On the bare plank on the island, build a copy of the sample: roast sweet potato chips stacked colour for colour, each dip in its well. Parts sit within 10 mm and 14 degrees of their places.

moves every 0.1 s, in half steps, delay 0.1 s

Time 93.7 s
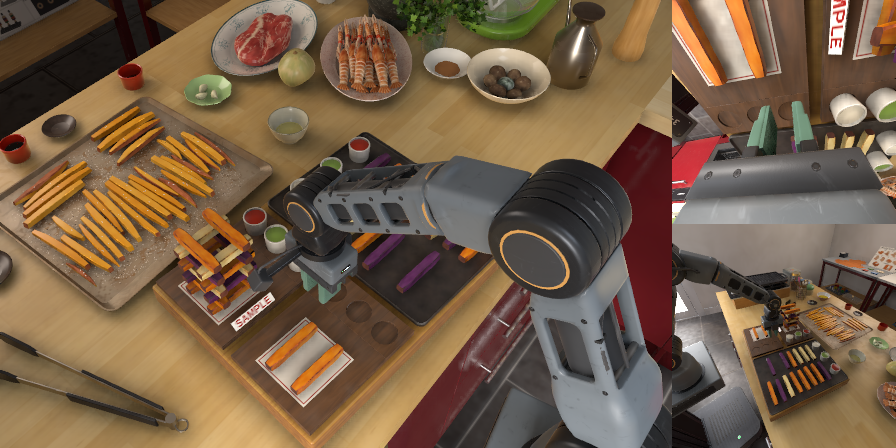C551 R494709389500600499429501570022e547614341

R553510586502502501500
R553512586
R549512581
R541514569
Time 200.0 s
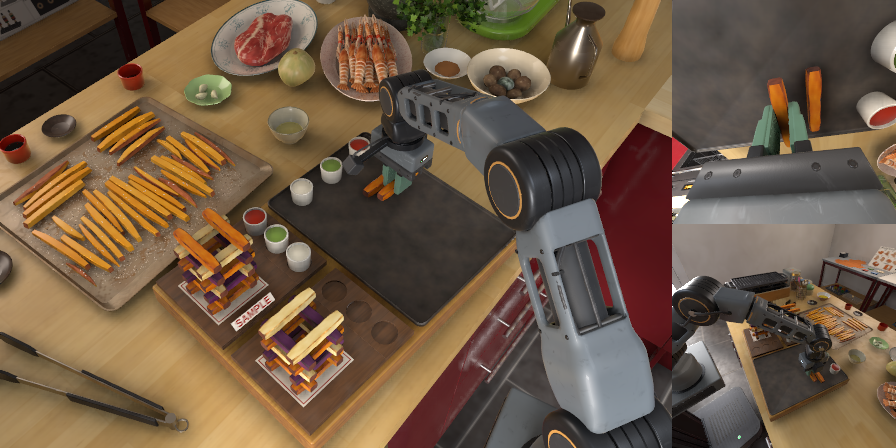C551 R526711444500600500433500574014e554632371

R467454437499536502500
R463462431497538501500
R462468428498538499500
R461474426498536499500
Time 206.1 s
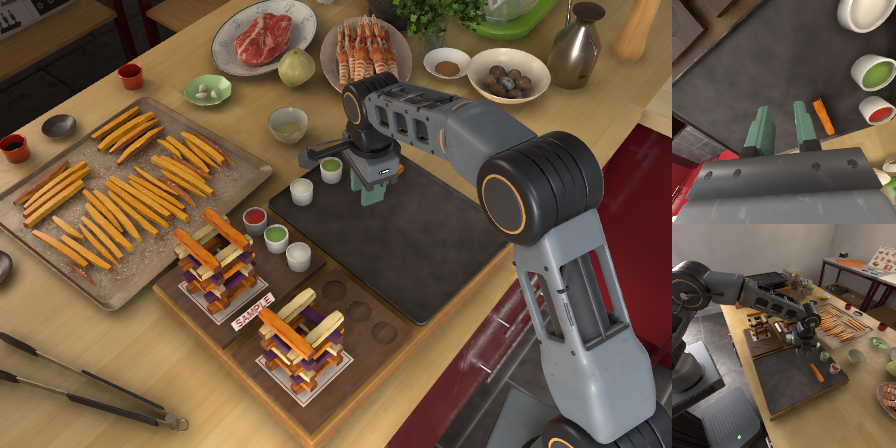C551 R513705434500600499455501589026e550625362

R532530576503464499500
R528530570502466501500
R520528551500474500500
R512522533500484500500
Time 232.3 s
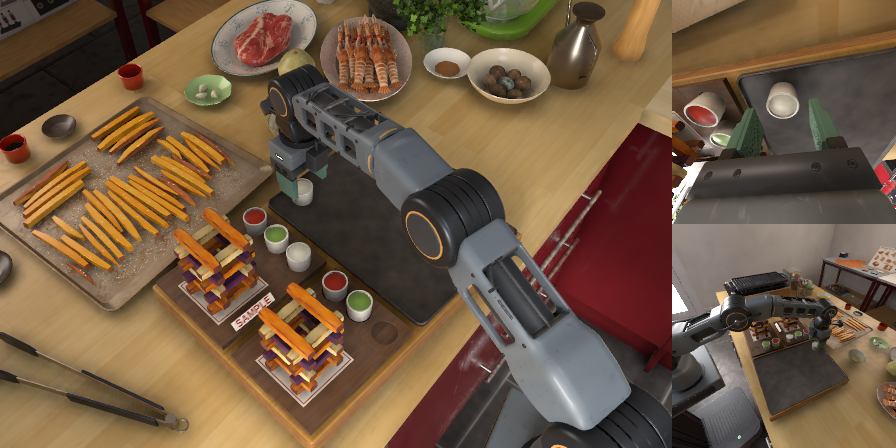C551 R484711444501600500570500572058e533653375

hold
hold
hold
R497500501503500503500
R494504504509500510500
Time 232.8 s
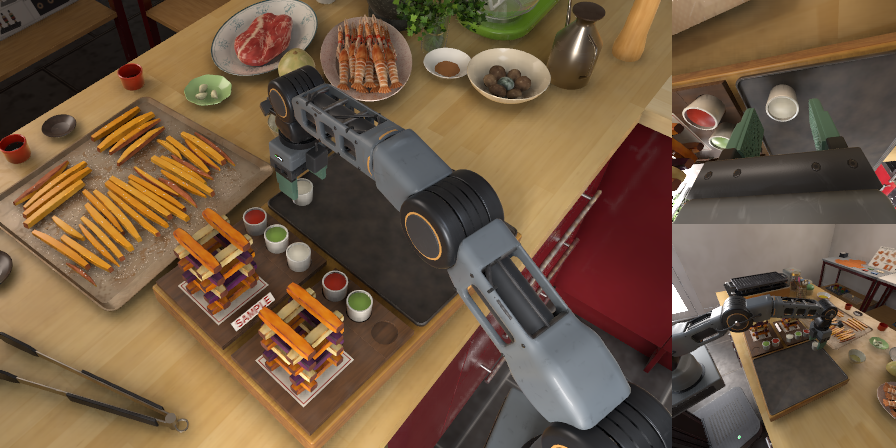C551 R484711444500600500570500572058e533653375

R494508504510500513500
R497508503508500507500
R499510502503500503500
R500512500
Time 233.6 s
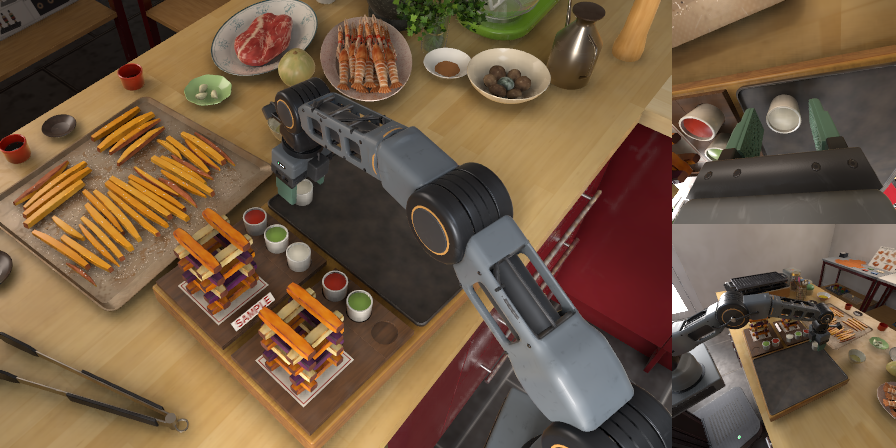C551 R483715445493600506569500572058e534649374

R500512500
R500510500
R500508500500500500478
hold
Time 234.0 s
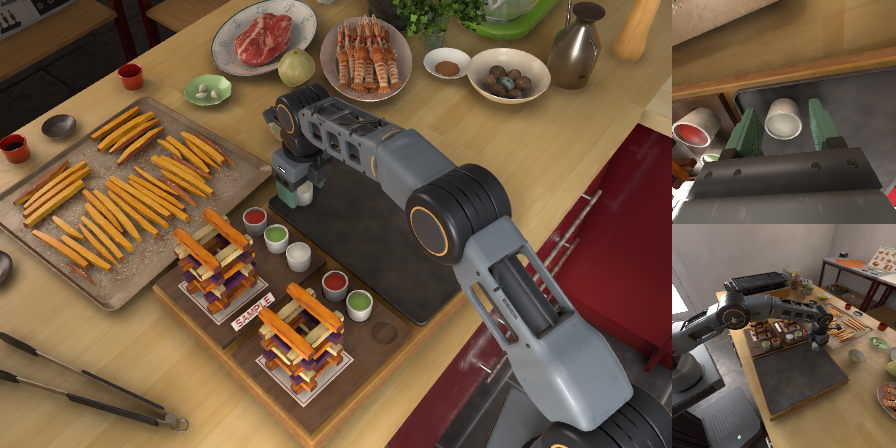C551 R483718445493600506569500572058e534650374

R500502500
hold
hold
hold
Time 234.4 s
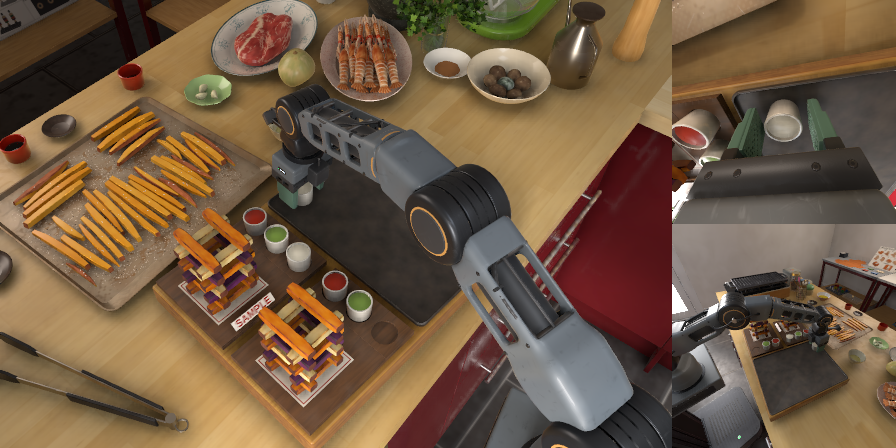C551 R483718445493600506569500572050e534650374

hold
hold
R501500498500500500495
hold
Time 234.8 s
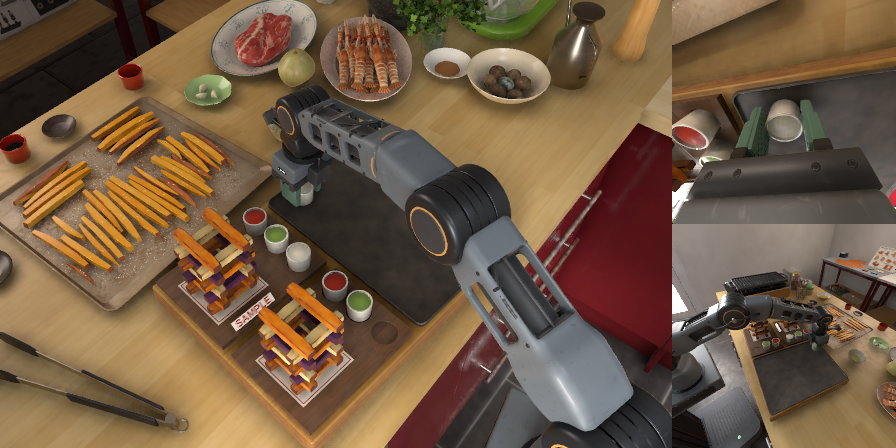C551 R483718445493600506569500572040e534650374

R500500500
hold
hold
R500482500
R503464493
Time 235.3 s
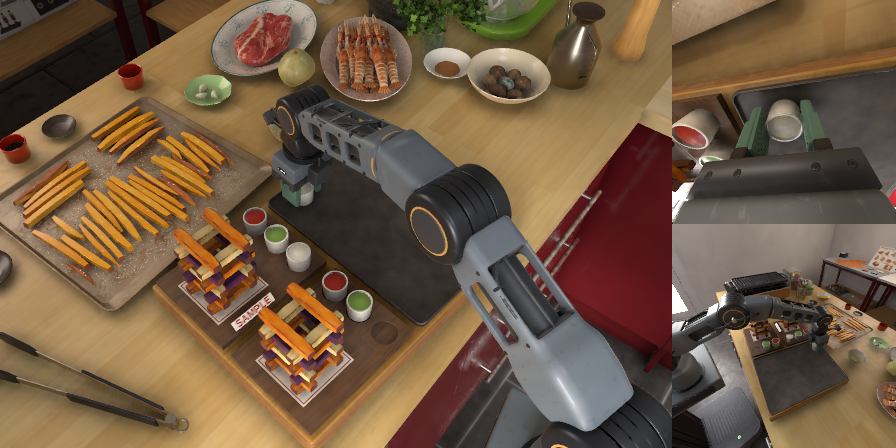C551 R483718445493600506569500572040e534650374

R515450467
R527450440
R538460416
R544476403
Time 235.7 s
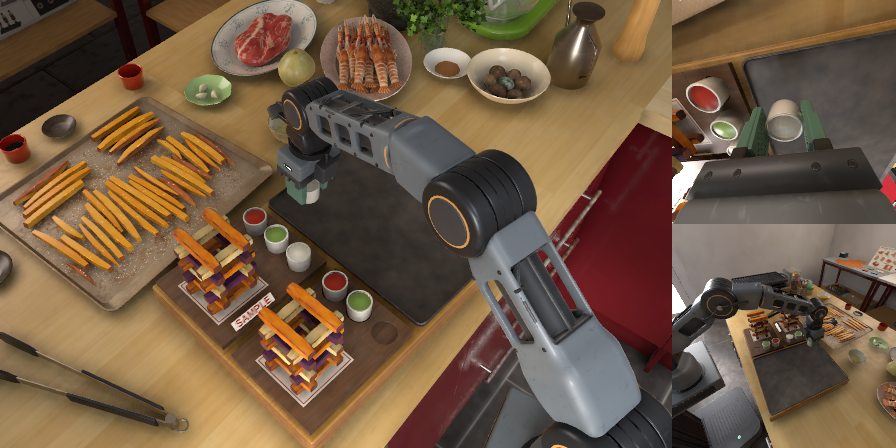C551 R487708436493600507570500572040e537638368

R547486396
R547490396
R548494399
R547494396
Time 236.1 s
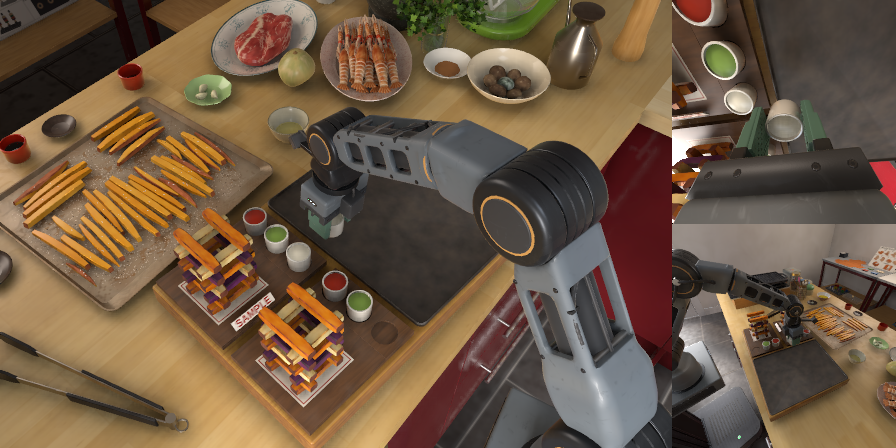C551 R497705414493600507569500572040e547620352

R547492396
R546494398
R545496400
R544500401499502497500
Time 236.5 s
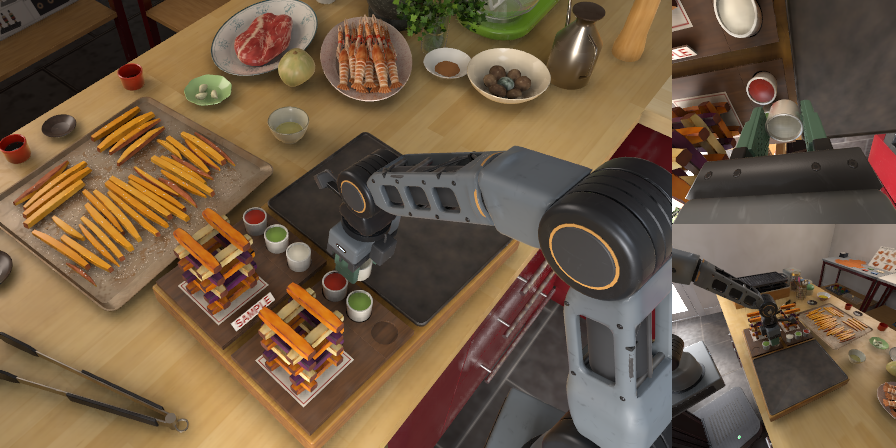C551 R508704392493600507569500572040e557610337

R537504420
R525510443498500499500
R515512467
R508512481
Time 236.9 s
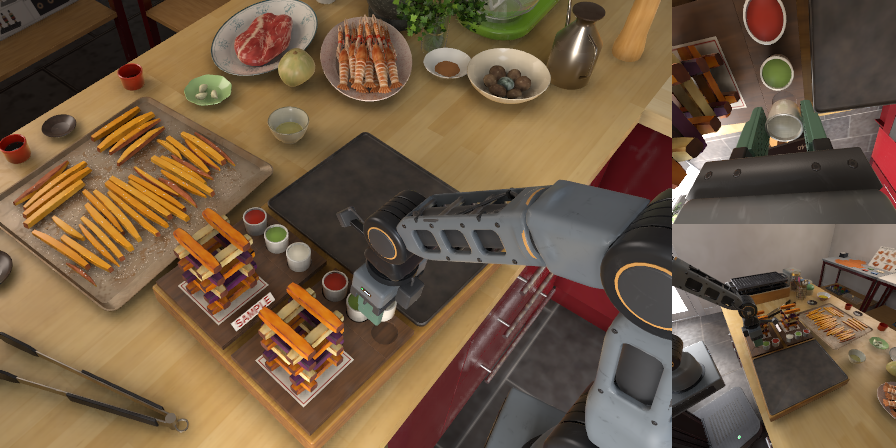C551 R515705377493600506570500572040e566606325

R503510493
R501506498
hold
hold
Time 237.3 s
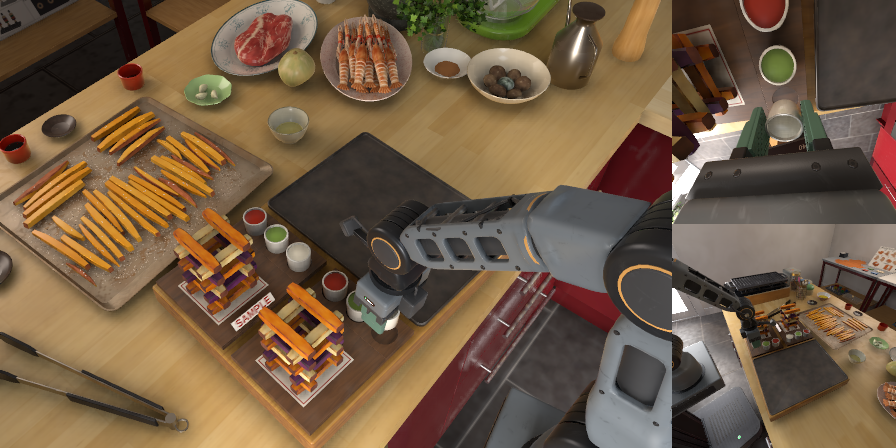C551 R515707375493600506570500572040e567606324

R503518499
R506536500
R504542500
R502538501
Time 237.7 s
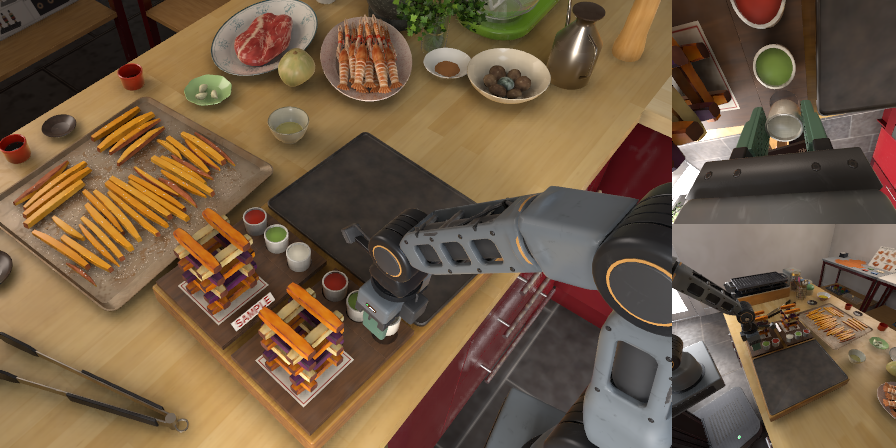C551 R516712375493600506570500572040e565606326

R502526501
R500516500500500500512
hold
R502506501
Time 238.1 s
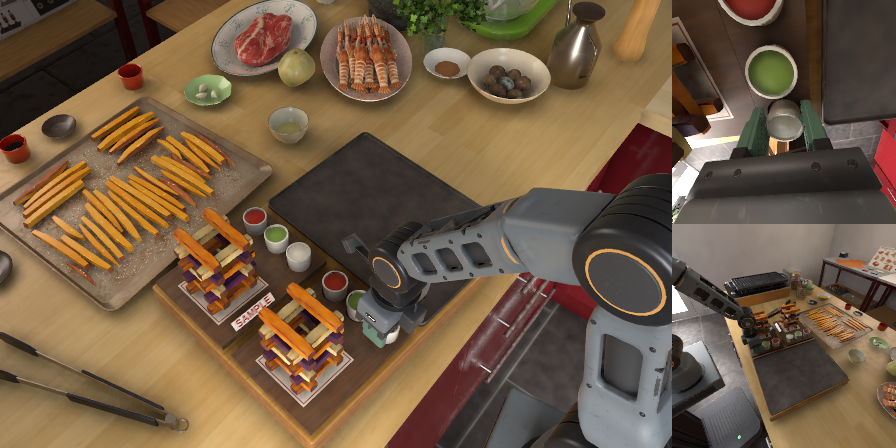C551 R516717375493600506570501572040e562607329

hold
hold
hold
hold
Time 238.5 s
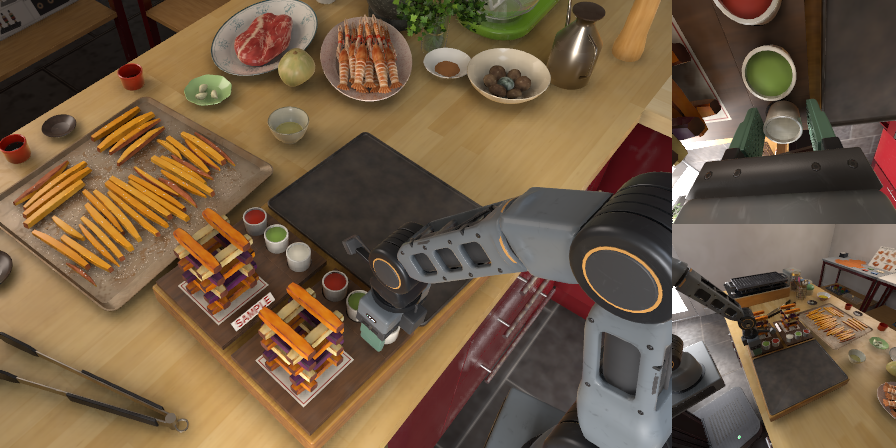C551 R516718375493600506570500572052e562608330

hold
R499482502
R500462500
R508438501
R516420504497500497540
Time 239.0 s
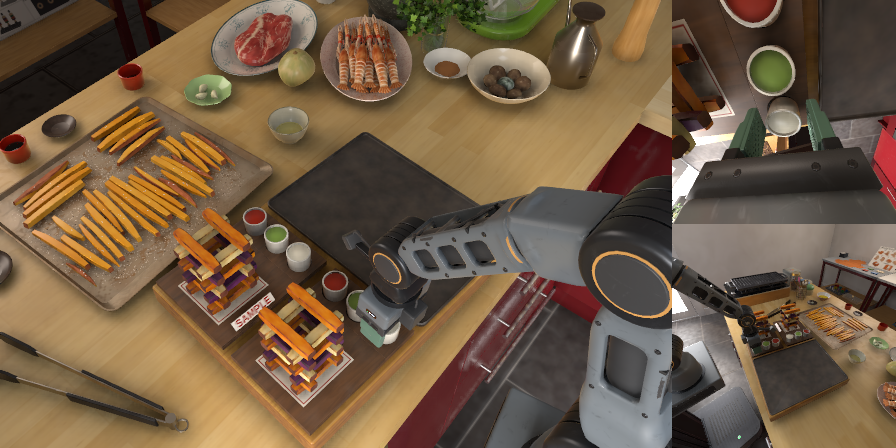C551 R516714375493600506570500572052e564607327

R529410508495500496540
R541408510495500496540
R551408512496500494540
R553412513494500493538
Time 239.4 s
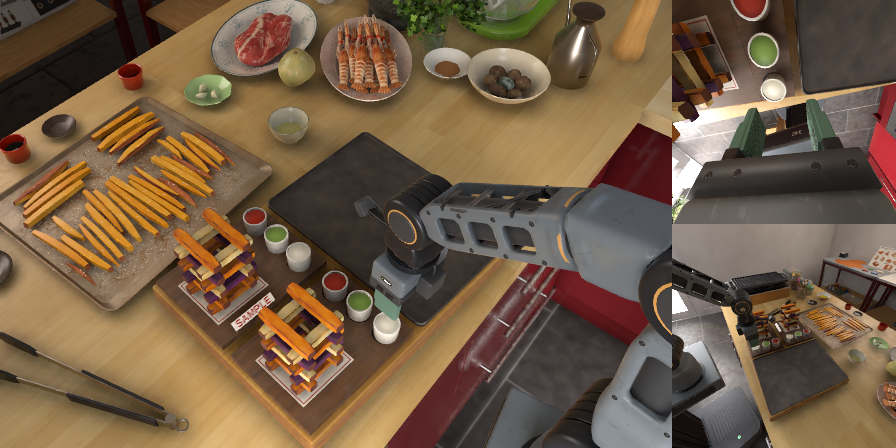C551 R522695376495600504570501572056e574605318

R547426513
R539440511497498497500
R527458507497498497500
R516476504
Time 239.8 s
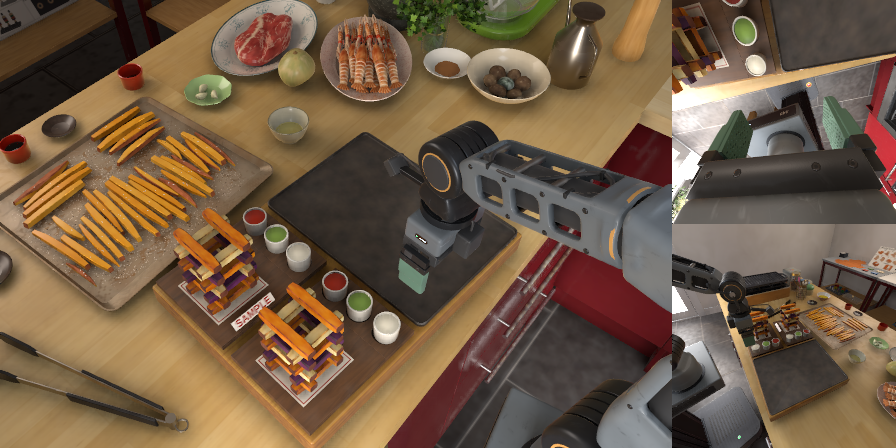C551 R532678379498600501570500572092e579606310

R507490503
hold
hold
hold
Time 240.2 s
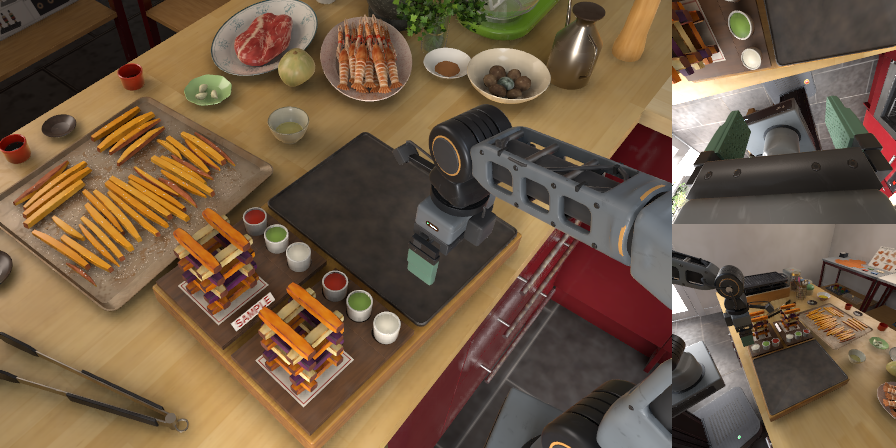C551 R535675379499600500569500572094e579606310

hold
hold
hold
hold
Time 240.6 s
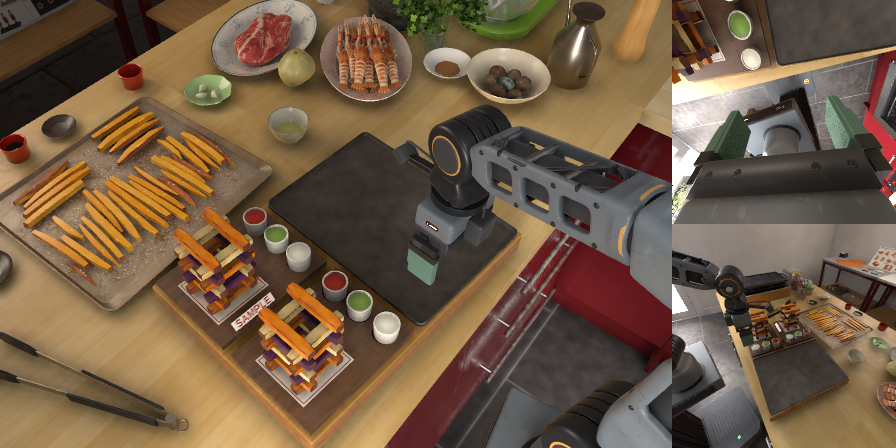C551 R535675379499600500569500572094e579606310

hold
hold
hold
hold
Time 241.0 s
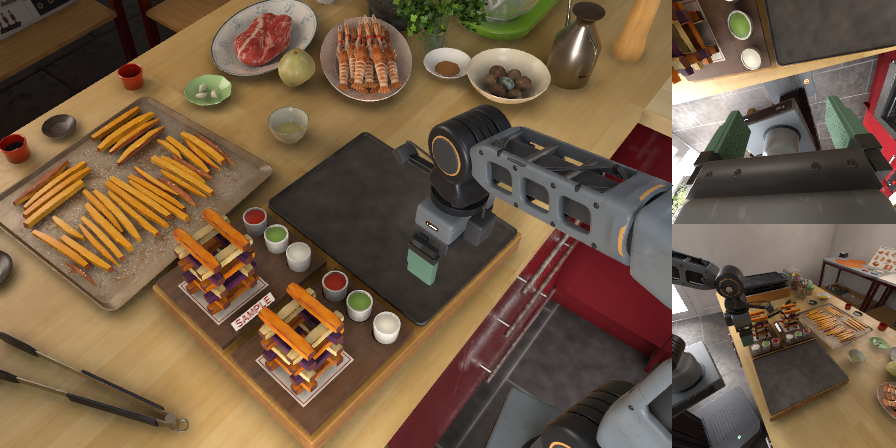C551 R535675379499600500569500572094e579606310

done
